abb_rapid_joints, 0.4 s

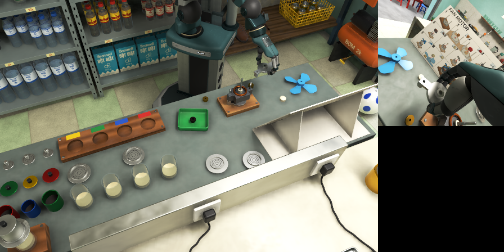R joints -61 2 117 23 0, 283 437 943, 0 1 -100, 48 88 1, 51, tips 15 12 124, 24 77 125, 7 78 125. Torso joints 471. Base. Camera 1287 560 1784, -56 -26 -79, -42 91 0
MoveAbsJ [-61.2,1.9,117.5,23.3,0.1], vmax, fine, tool0;
g_MoveTo 50.7;
Set_thumb [15.0,12.2,124.4];
Set_index [23.6,77.4,125.1];
Set_middle [6.6,78.4,124.9];
Set_torso [470.5];
Set_base [0.0,0.0,0.0];

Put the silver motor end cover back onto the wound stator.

MoveAbsJ [-50.4,0.6,112.2,30.2,-0.1], vmax, fine, tool0;
g_MoveTo 36.0;
Set_thumb [16.3,26.6,122.3];
Set_index [22.7,70.5,124.3];
Set_middle [5.6,71.4,123.9];
